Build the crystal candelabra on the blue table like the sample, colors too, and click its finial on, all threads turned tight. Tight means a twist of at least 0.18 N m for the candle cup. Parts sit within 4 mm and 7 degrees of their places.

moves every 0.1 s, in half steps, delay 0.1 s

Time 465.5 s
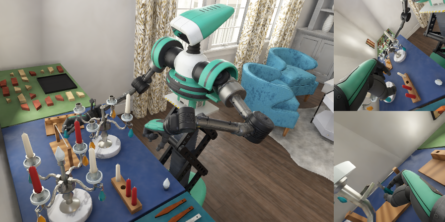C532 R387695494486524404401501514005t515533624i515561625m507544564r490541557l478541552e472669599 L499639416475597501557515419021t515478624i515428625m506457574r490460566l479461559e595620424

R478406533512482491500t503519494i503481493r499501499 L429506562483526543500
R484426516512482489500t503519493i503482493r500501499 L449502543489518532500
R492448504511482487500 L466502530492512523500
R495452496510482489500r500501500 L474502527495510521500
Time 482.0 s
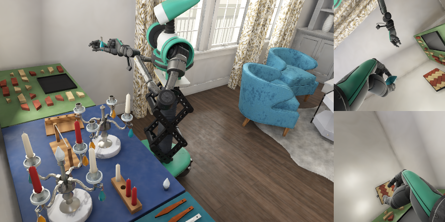C532 R377638671439512422431445546014t515526624i515568626m506543574r490540566l478539559e498670723 L414611597400500499501500400009t515470624i516436625m506456563r490457556l478459551e513653522

B499493497
hold
hold
hold
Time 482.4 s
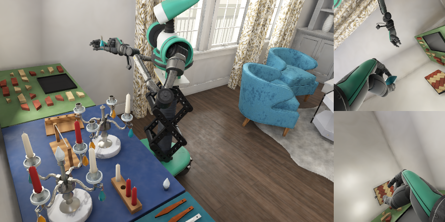C532 R377638674438512423431445547014t515526624i515568626m506543574r490540566l478539559e499670727 L413611600400500500500501400009t515470624i516436625m506456563r490457556l478459551e511653526

hold
hold
hold
hold
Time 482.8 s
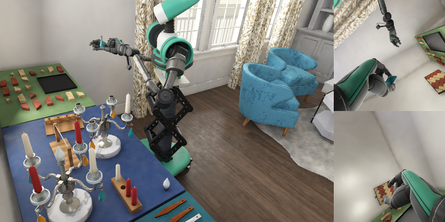C532 R377638674438512423431445547014t515526624i515568626m506543574r490540566l478539559e499670727 L413611600400500500500501400009t515470624i516436625m506456563r490457556l478459551e511653526

hold
L480504491501490498500
L458510481499476496500
L438522465498462493500
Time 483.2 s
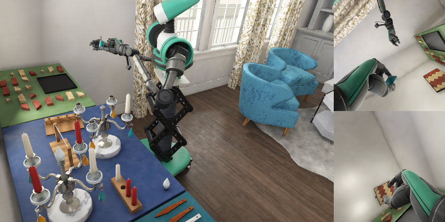C532 R377638674438512423431445547014t515526624i515568626m506543574r490540566l478539559e499670727 L411612599400501496504501400009t515470624i516436625m506456563r490457556l478459551e511654527

L431536450498454493500
L438554434498448493500
L457568423496444492500
L478578418496444492500
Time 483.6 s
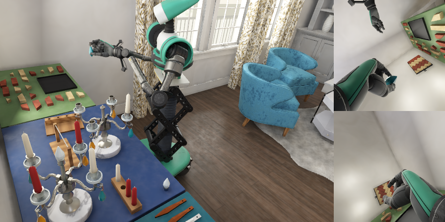C532 R376638674438512423431445547014t515526624i515568626m506543574r490540566l478539559e499670727 L398620587406506465535499406009t515470624i516436625m506456563r490457556l478459551e505662537

L489582418496444494500e537552564
L493582417496446499500
L496584416496446499500
L494582413496446501500
